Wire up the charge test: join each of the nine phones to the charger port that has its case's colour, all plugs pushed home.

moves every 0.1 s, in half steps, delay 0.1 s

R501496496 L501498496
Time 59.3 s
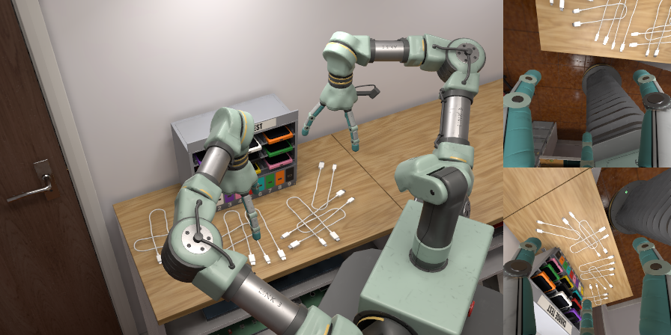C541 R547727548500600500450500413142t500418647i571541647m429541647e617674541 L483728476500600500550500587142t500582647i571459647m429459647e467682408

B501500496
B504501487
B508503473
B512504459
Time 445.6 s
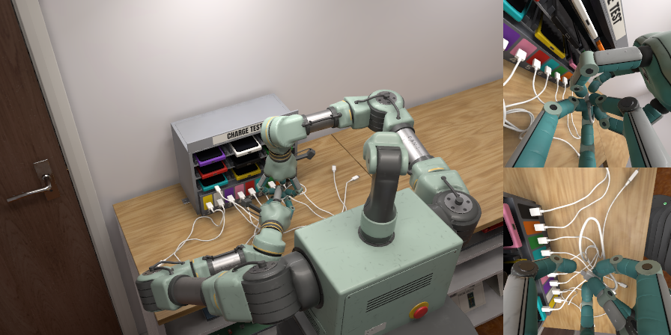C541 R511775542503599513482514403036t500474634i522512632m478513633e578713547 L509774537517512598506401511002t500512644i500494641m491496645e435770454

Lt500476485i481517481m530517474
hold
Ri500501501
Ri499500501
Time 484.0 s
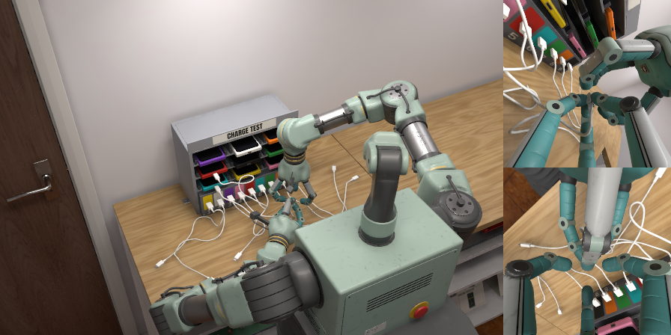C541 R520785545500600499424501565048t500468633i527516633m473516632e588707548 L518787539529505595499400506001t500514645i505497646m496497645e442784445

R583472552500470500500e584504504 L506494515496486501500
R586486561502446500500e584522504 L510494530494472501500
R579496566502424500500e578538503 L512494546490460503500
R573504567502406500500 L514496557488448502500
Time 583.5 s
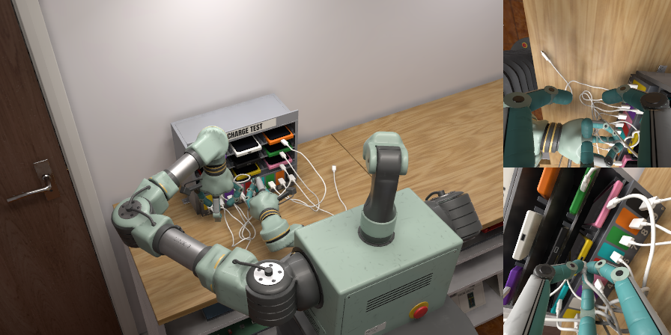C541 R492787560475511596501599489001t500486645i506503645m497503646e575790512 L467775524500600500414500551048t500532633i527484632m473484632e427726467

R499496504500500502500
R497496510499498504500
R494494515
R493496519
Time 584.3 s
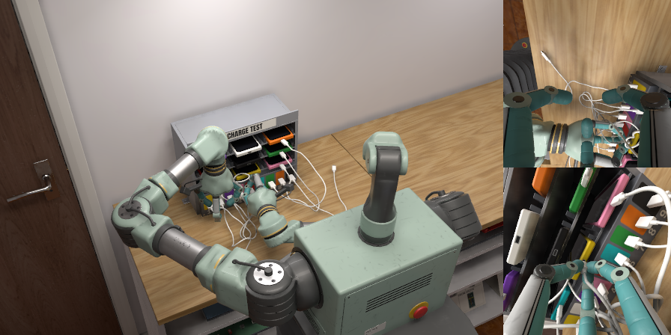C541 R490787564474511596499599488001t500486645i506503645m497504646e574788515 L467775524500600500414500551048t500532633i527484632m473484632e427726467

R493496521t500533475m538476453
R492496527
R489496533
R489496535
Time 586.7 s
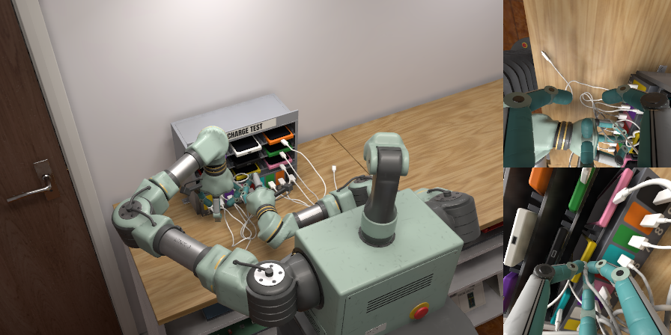C541 R489787566474507596497600491001t500487644i506504645m498504645e570770530 L467775524500600500414500551048t500532633i527484632m473484632e427726467

R502496502t500466504i525514503m475511503
R505494497t500453503i545526502m452525502
R508492487t500453501i546528502m448528502
R514490472t500474498i532519499m451528494
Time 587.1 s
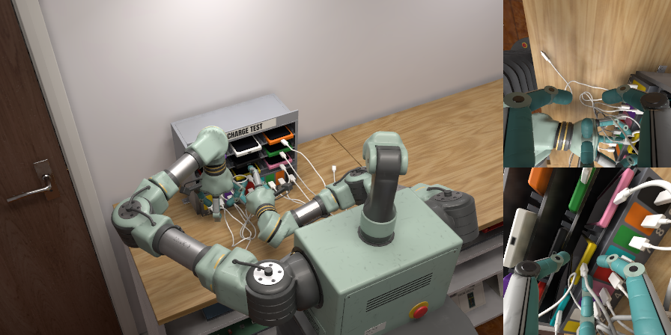C541 R489787566474508596497600491059t500453648i532518649m475515647e568764532 L467775524500600500414500551048t500532633i527484632m473484632e427726467

R519486466t500487498m460523491
R522478457t500497500m474515491e509516493
R527466453t500501501e513516496
R529448454i502501500m495503498e514512498
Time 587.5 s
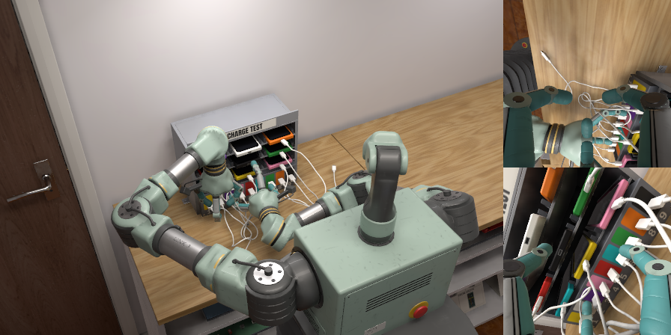C541 R492785561474508596497600491123t500435646i553531647m429541640e570767532 L467775524500600500414500551048t500532633i527484632m473484632e427726467

R533438452500498498500t500502500m502499501 L506496499504502501500
R542430449499494496500i502501499m507496503 L512496498510506501500
R555432443493486493500m510494504 L525494497520514503500
R567438439487480490500i500500499m512493505 L539492497532522505500
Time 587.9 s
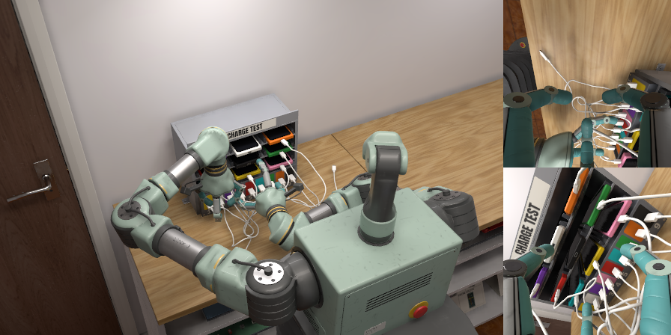C541 R497776554472509596499600491122t500437647i555532647m431540641e573769531 L468775524500600503415499552048t500532633i527484632m473484632e427726467

R581452443479478489500i499500500m511493504 L555490500544532506500
R593468461467482489500m510494503e580516507 L564490501552538505500
R601488484455490491500m507496502e589520503 L570488502558542506500
R607502513445500492500m504498501 L570488502560544507500
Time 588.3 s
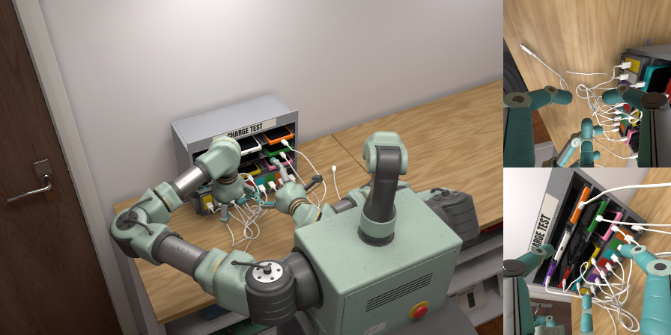C541 R509769546463523590506597478111t500437647i554532646m443532646e583772532 L475774525499597525425483564048t500532633i527484632m473484632e426732465

R611516530436506493500 L570488506562546507500e511598477
R613522542432510492500m500501500e596498506 L569490512562546507500
R615524545430512492500e610448534 L568490518563544509500
R615524547431514490500e630400555 L567490526563538513500
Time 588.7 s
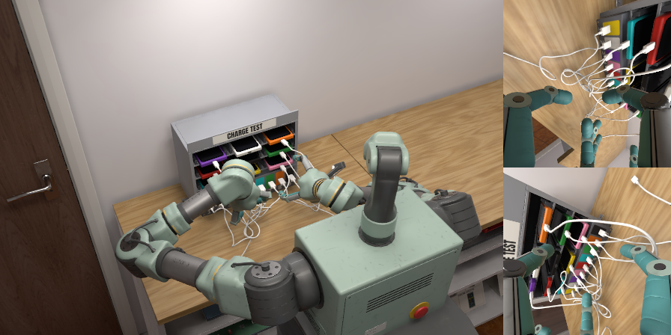C541 R526773550467553578509584446110t500437647i554532646m446531646e598776531 L486772527506583555443458571048t500532633i527484632m473484632e427745461

R617524545431516488500e631390547 L568490530564534519500
R617524545431518486500e621404527 L570490530565528525500
R615524545432520484500e604426511 L571490524566524530500
R613524544432522482500e587438502 L574490517568520532500
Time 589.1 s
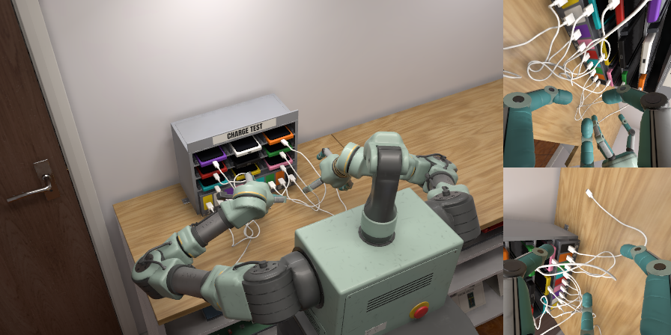C541 R544778557477580555508558419110t500437647i554532646m446532646e618761538 L497771533511562578462430560048t500532633i527484632m473484632e433763459

R611524546434524482500e573446498 L576490509568518532500
R611524546434524480500e559450498 L574490503568518532500
R602524553438524481500e536458501 L571490496568518532500
R584522563444520484500 L566492487566518532500
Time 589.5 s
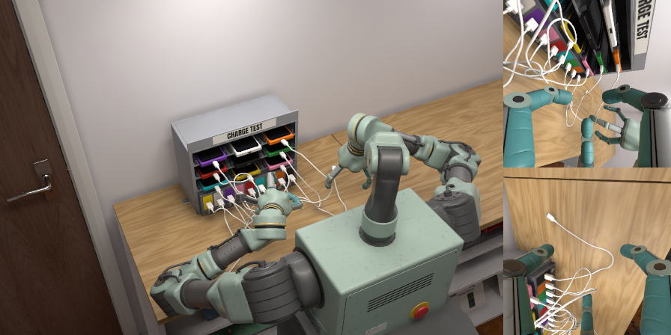C541 R562783564491597525500525403110t500437647i554532646m446532646e631752538 L509769535512532594481408534048t500532633i527484632m473484632e442777456

R553518578455516488500 L558492476559516529500
R512510597471510492500 L542492464545512523500
R478504614485506494500 L525494463530508514500
R454500625 L512494471517506508500
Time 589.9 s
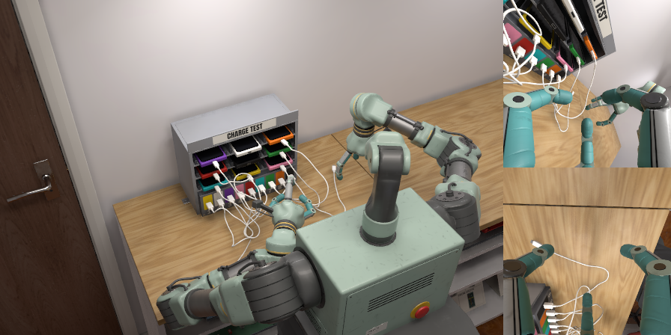C541 R571786577499600501493501400110t500437647i554532646m446532646e630747540 L518768532517506598498400506048t500532633i527484632m473484632e445783451

R443498627
R442498623
R448498610 L499496496502500500500
R460498583
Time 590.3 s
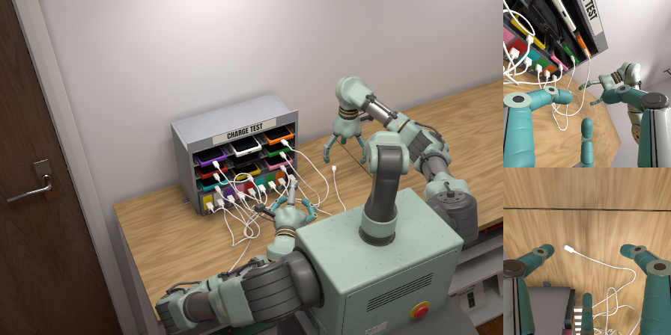C541 R562786597499600499492499400110t500437647i554532646m446532646e610745545 L519767530519501598500400501048t500532633i527484632m473484632e445784448

R472498555
R484498528
hold
hold
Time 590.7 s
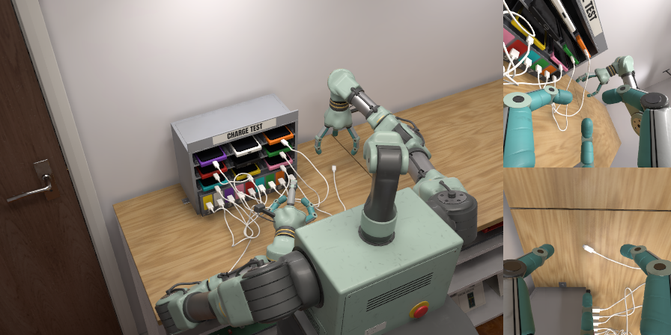C541 R558787607500600499492499400110t500437647i554532646m446532646e593740547 L519767530519501598500400501048t500532633i527484632m473484632e445784448

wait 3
L500498498
hold
R499494492
hold
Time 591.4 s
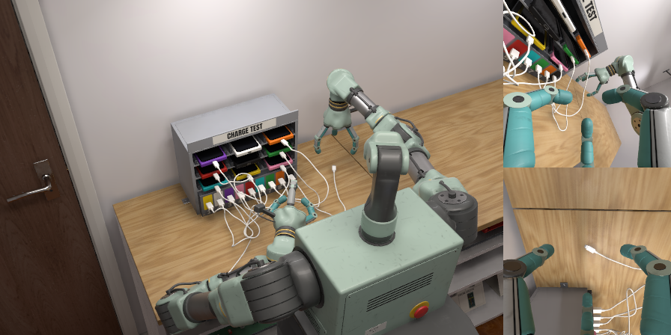C541 R558787607500600500492500400110t500437647i554532646m446532646e593740547 L519767530518501598500400501048t500532633i527484632m473484632e445784448

hold
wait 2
Rt500498501i502501501m498501501
Rt500493501i506503501m494503501
Rt500486501i512507501m488506501
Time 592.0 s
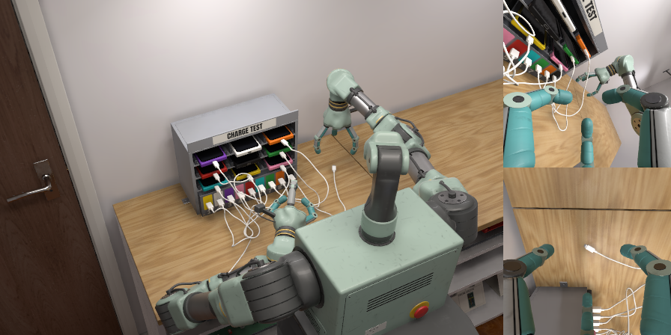C541 R557787607500600500492500400111t500437647i555532646m445532647e593740547 L519767530519501598500400501048t500532633i527484632m473484632e445785448

Rt500485500i514508500m486508500
Rt500488499m489506499
Ri505503499
hold
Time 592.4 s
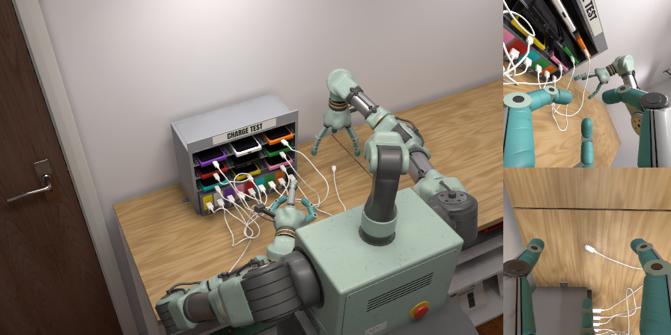C541 R557787607500600500492500400142t500420647i569540647m430540647e593740547 L519767530519501598500400501048t500532633i527484632m473484632e445785448

hold
hold
Lt500503503i503498504m497498504
Lt500515511i514492512m486492512
Lt500534515i530483515m470483515
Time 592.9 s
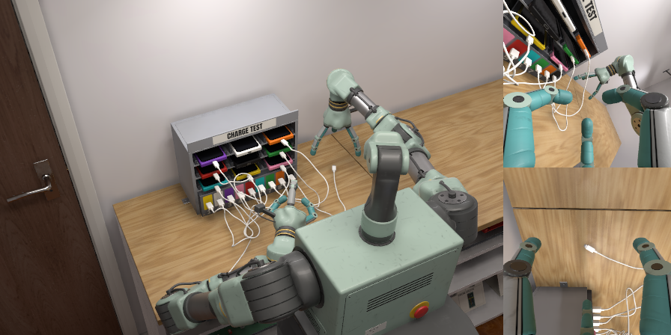C541 R557787607500600500492500400142t500418647i571541646m429541647e593740547 L519767530519501598500400501049t500533633i528484633m472484633e445785448

Lt500543510i534480511m466481511
Li529483503m471483503
Lt500519499i518490499m482490499
Lt500508499
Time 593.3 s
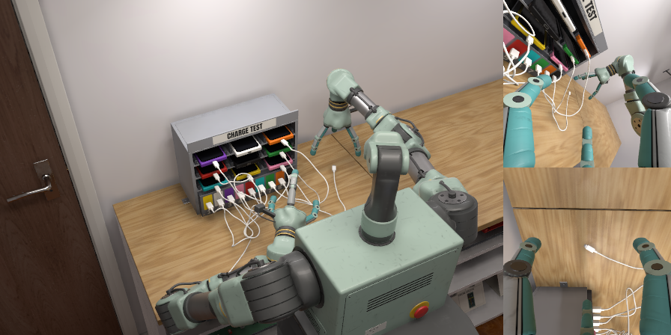C541 R557787607500600500492500400142t500418647i571541646m429541647e593740547 L519767530519501598500400501130t500574648i562464648m438464648e445785448

hold
Rt500502500i498499500m501499500 Lt500499500i499500500m501501500
R501498494t500510500i491495500m509495500 Lt500487500i491505500m510505500
R501500494t500512500i489494500m510494500 Li490506500m510506500
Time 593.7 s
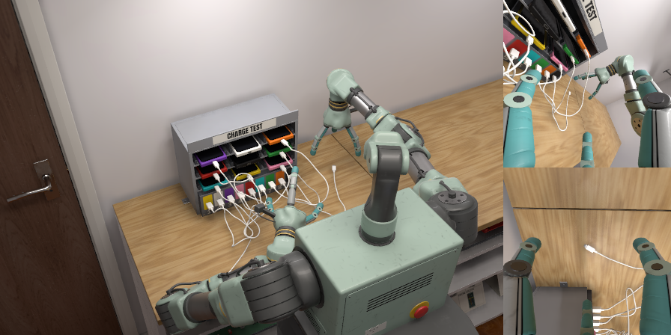C541 R557787607500600500492500400142t500418647i570541647m429541647e593740547 L519767530519501598500400501142t500582647i571459647m429459647e445785448

R501504494t500511500i490494500m510495500 Lt500489499i491505499m510505499
R501506496t500508500i490494500m509495500 Lt500494499i491505499m509505499
R501510496t500506500i490494500m510495500 Lt500495500i491505500m510506500
R499512496t500505500i490494500m509494500 Lt500495500i490506500m511506500
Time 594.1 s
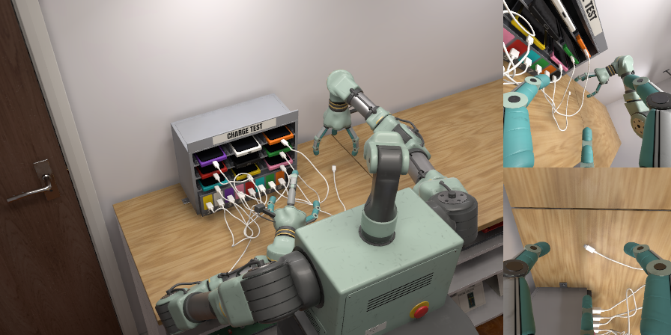C541 R557788607500600500492500400120t500432647i558534647m441534647e594741547 L519767530519501598500400501119t500567647i559466647m442466646e445785448

R499512494t500505500i490494500m509495500 Lt500494500i489506500m511506500
R499512494t500507500i490494500m509494500 Lt500493500i490506500m511506500
R501514494t500508500i490494500m510495500 Lt500492500i490506500m511506500
R501514496t500509500i490494497m510495500 Lt500492500i490506500m511506500
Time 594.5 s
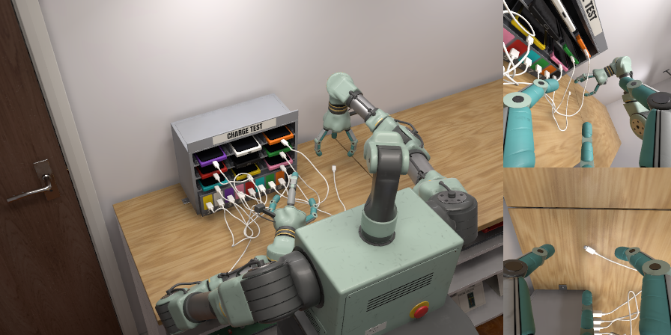C541 R557790607500600500492500400097t500439647i546526647m452528647e593742547 L519767530519501598500400501095t500560647i547473647m455474646e445785448

R501514496t500509499i490494492m510494495 Lt500492500i490506500m510506500
R501512496t500508499i490494488m510494491 Lt500492500i490506500m510506500
R501512494t500508500i493496491m510494488 Lt500491500i489506500m510506500
R501512494t500512494i496498494m504498494 Lt500489500i490505500m504503500
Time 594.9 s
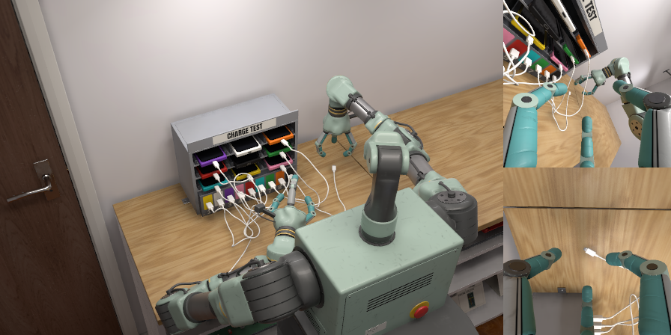C541 R557793607500600500492500400070t500450646i533519640m465520643e593743546 L519767530519501598500400501071t500551647i536480647m466480647e445785448

R501514494t500512491i498499496m504498494 Lt500488500i495503500m504503500
R501514496t500511488 Lt500488500i497502500m503502500
R501514496t500511493i494497497m506496496 Lt500498500i498501500m502501500
R501514496t500499502i499500500m500500499 Lt500497499i493504498m507504498
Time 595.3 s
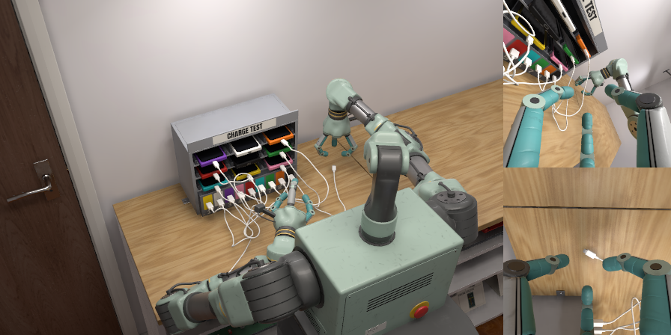C541 R557796607500600500492500400051t500465636i528516633m472516634e593745546 L519767530519501598500400501049t500535647i527484647m473485647e445785448

R501512494t500499500m500500499 Lt500495500i499500500m501500500
R501512494t500502497i499499499m502499498 Lt500495499i497502499m504502499
R501508494t500499499i502501500m499500500 Lt500499500i503499501m498499501
R501506496t500501497 Lt500498500m498499501
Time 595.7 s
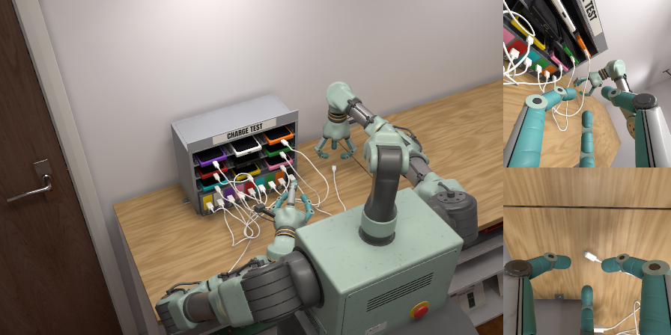C541 R557798607500600500492500400048t500467636i526516632m473516632e593746546 L519767530519501598500400501042t500532646i524486646m476486646e445785448

Rt500500498i502501501
Li501499500
hold
hold
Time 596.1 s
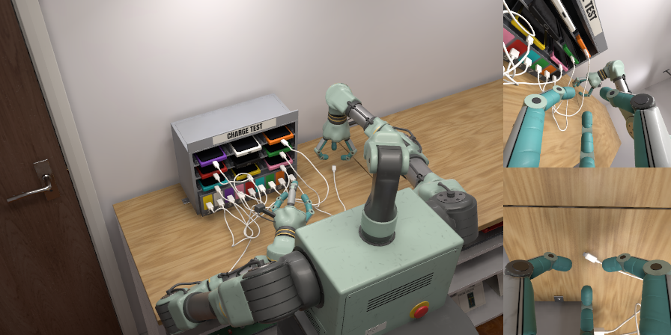C541 R557799607500600500492500400048t500468633i528516633m472516633e593746546 L519767530519501598500400501044t500530646i526485647m475485647e445785448

R501520494t500505500i496497500m504498500
R503544494500502500500
R503560494t500504500i496497500m505498500
R503560494500504500500t500505500i495498500m504498500
R503548496t500506500i495498500m504498500
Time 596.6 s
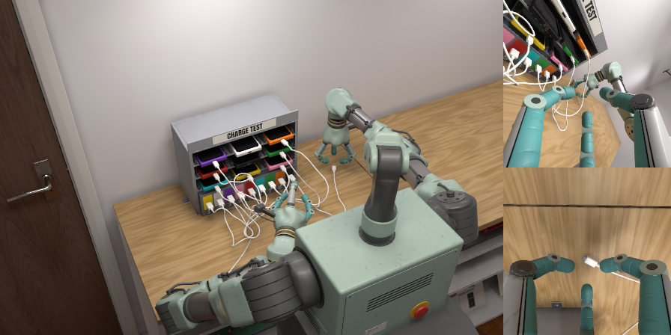C541 R558806607500600500491500400039t500472633i524513633m476514633e591749545 L519767530519501598500400501044t500530646i526485647m474485647e445785448

R503536494i495498500m504497500
R501522494i496497500m504497500
R499512494t500502500i496497500m504497500
Rt500503500i496497500m504498500
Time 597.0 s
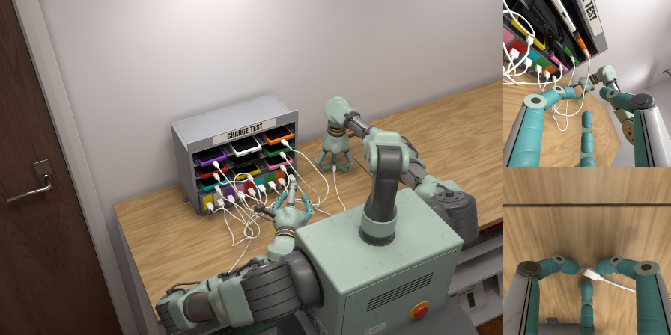C541 R558812607500600500490500401029t500478633i519511633m480511633e591751544 L519767530519501598500400501044t500530646i526485647m474485647e445785448

R501500496t500503500i496498500m504498500
Rt500503500i496498500m504498500
Rt500504500i496498500m504498500
Ri496498500m504498500
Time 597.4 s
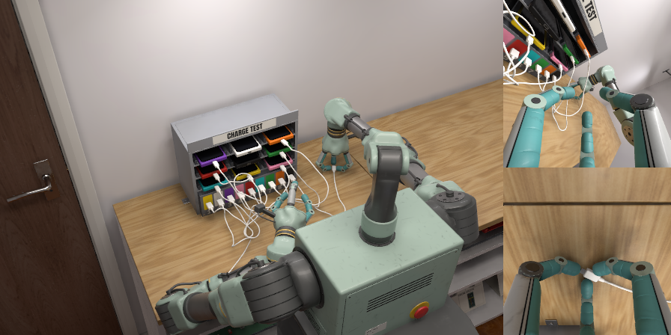C541 R558813607500600500490500401020t500481632i515508632m485509632e590751544 L519767530519501598500400501044t500530646i526485647m474485647e445784448

Rt500504500i496498500m504498500
Rt500500499i498499499m502499499
Rt500502498i495497497m505497497
Rt500504496i492496494m508496494
Rt500505497i491496494
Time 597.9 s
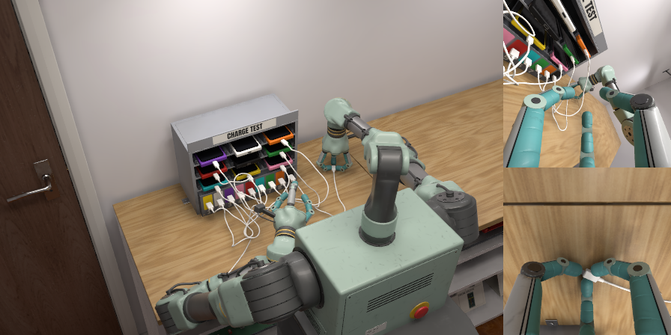C541 R558813607500600500490500401016t500483632i513507633m486507633e590751544 L519767530519501598500400501044t500530646i526485647m474485647e445784448

Rm509496494
Rt500504499
hold
R501492494
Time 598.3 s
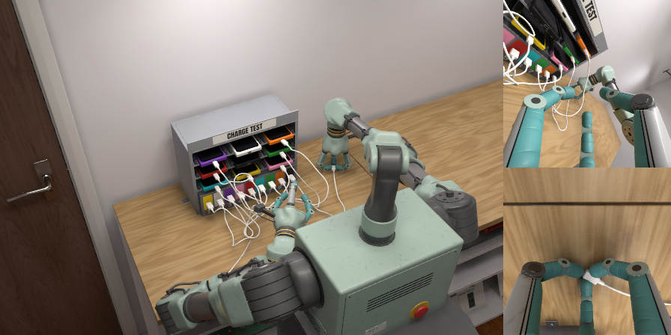C541 R558813607500600500490500401012t500485630i512506631m488506631e590751544 L519767530519501598500400501044t500530646i526485647m474485647e445784448

R501480494
R503460490
R507438483
R516434462
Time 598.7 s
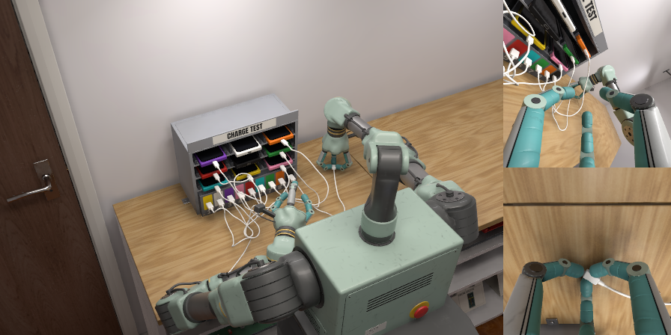C541 R558811607500600500490500401012t500486631i512506631m488506631e591751544 L519767530519501598500400501044t500530646i526485647m474485647e445785448

R530444434
R544462405
R555478381
R562490365
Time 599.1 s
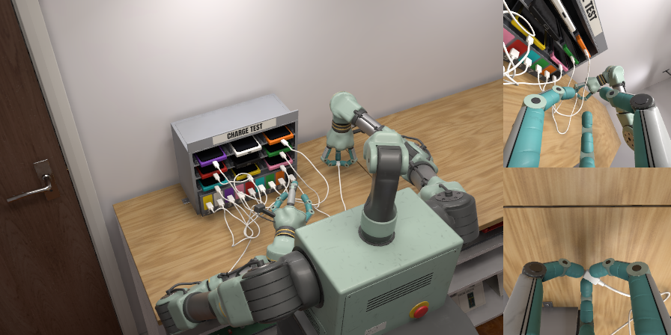C541 R561802599500600500490500401012t500486631i512506631m488506631e603754543 L519767530519501598500400501044t500530646i526485647m474485647e445785448

R561494357
R544490361
R514478373e574490480
R475462393496502501500i491498495m509498495e524476501
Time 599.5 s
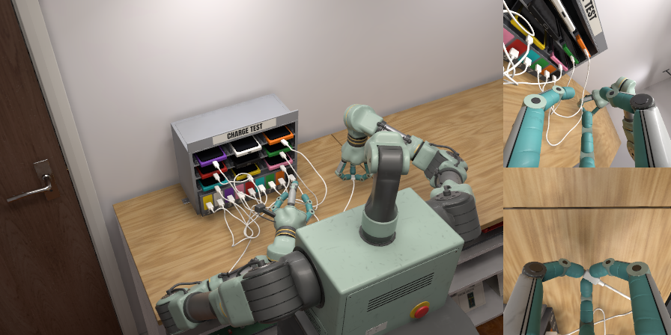C541 R570801579500600501490501401012t500486631i512506631m488506631e626757538 L519767530519501598500400501044t500530646i526485647m474485647e445784448

R434444414496504499500e476462525
R401430429498506500500e437448542
R384422437498506500500e414440548
R377420440498508500500e400434546 L502500500
